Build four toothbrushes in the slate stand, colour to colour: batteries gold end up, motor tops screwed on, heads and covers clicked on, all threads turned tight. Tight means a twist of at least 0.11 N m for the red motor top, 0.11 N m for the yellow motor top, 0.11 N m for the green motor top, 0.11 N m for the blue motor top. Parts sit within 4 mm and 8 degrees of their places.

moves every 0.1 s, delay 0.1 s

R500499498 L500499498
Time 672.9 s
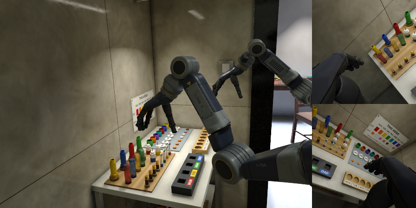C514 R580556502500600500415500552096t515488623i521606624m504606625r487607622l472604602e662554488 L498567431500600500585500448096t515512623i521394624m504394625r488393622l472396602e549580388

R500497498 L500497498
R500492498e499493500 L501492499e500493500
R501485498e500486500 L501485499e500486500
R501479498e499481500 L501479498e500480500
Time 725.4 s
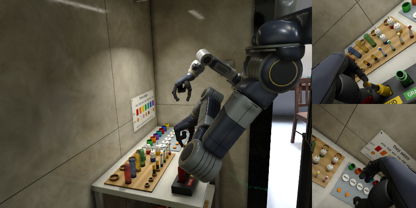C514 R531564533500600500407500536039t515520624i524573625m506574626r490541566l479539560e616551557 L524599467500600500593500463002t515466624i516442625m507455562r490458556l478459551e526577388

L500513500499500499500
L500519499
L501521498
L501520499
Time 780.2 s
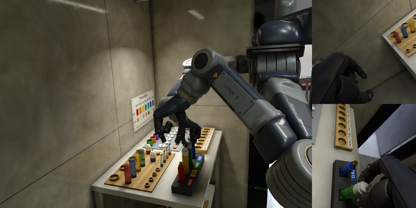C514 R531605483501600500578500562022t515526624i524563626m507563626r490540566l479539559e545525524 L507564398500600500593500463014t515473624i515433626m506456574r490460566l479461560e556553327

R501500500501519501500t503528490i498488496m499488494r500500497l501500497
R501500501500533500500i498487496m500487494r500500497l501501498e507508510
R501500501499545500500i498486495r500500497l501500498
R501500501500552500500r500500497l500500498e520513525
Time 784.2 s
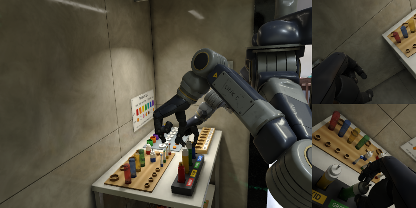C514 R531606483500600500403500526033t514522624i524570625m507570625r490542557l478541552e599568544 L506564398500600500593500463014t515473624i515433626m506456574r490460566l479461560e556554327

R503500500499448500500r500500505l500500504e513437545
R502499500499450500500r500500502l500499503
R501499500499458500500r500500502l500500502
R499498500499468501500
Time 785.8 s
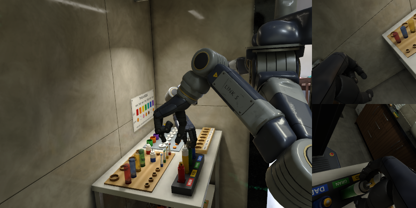C514 R530606483500600500555500416036t515522624i524572625m507572625r490540566l479539559e567534548 L506564399500600500593500463014t515473624i515433626m506456574r490460566l479461560e556554327

R502500500500444500500
R502499501501444500500e462489465
R502499500501444501500
R501500500500444501500e474488469
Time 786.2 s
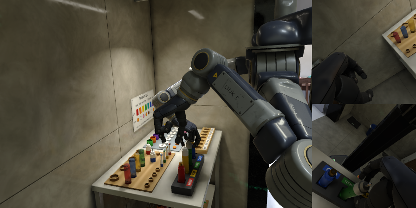C514 R531606483500600499597500477036t515522624i524572625m507572625r490540566l479539559e554531536 L507564398500600500593500463014t515473624i515433626m506456574r490460566l479461560e556554327

R502500500500448500500
R502500501501457500500e486490480
R501500501500470500500
R501499501500486500500
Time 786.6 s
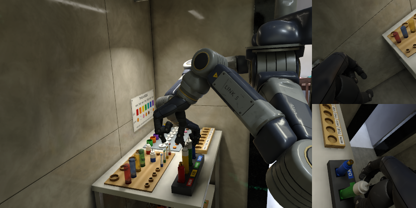C514 R531606483500600500582500557036t515522624i524572625m507572625r490540566l479539559e545525524 L506564398500600500593500463014t515473624i515433626m506456574r490460566l479461560e556554327

hold
hold
hold
R502500500500500500500t500505500i500495500m500495500
R502500500500499500500
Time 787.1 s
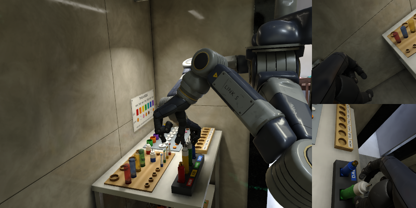C514 R531606483500600500578500562035t515522624i524572625m507572625r490540566l479539559e545525523 L506564398500600500593500463014t515473624i515433626m506456574r490460566l479461560e556554327

Ri500495500m500495500
R501500501500501500500t500504500i500495500m500495500
Rt500504500i500495500m500495500
Rt500501500i500494500m500494500
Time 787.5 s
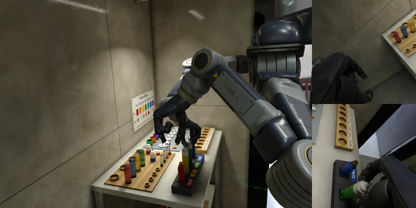C514 R531606483500600500578500563024t515527624i524566626m507566625r490540566l479539559e545525523 L507564398500600500593500463014t515473624i515433626m506456574r490460566l479461560e556554327

Rt501505499i499497499m499497499
R501500500500502501500t502516496i498494498m499494497r500500498l500501498
R501501500500512501500t503527491i498490496m499490495r500500497l500500497
R501500500500524500500t503529489i498487495m499488494r500500497l501500497e506505509
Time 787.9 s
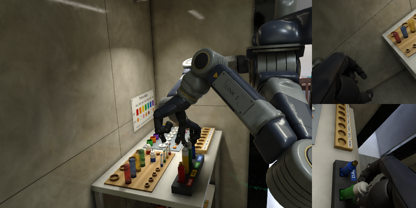C514 R531606483500600500580500559021t514528624i523563625m506563625r490540565l479539558e545526524 L507564398500600500593500463014t515473624i515433626m506456574r490460566l479461560e556554327

R501500501499537500500i498485495m499486494r500500497l501500497
R501500501499548500500r500500497e516510522
R501500501500553500500t504527490m500486494r500500497l500500498
R502500501500554500500r500500497l500500498e527511530
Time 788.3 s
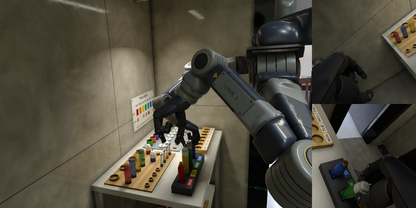C514 R531606483500600500600500501019t514529624i524563625m505563625r490540561l479539555e552530533 L506564398500600500593500463014t515473624i515433626m506456574r490460566l479461560e556554327

R501500501500553501500
R501500501500553501500r500501497l500501498e537508532
R501500501500554500500
R501500501500554500500e545504529
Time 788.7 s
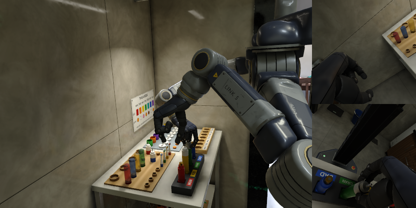C514 R531606483500600500576500435019t514529624i524563625m506563625r491540558l479539553e563533544 L507564398500600500593500463014t515473624i515433626m506456574r490460566l479461560e556554327

R501500501500553501500r499501499l500501499
R502500501500552501500e544496521
R502500500500549500500e537488517
R501501501500545500500r500501499l500501499e522477511
